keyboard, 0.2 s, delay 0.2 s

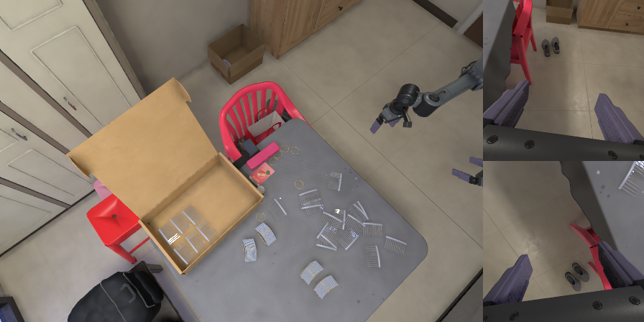R 637 1189 623, -6 99 -15, -92 -11 -37, 94. L 933 1162 421, -40 64 65, 85 0 52, 94. Base. Camera 1384, 0 93 36, 100 0 0

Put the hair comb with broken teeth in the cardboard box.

B 52 -3 -5.1
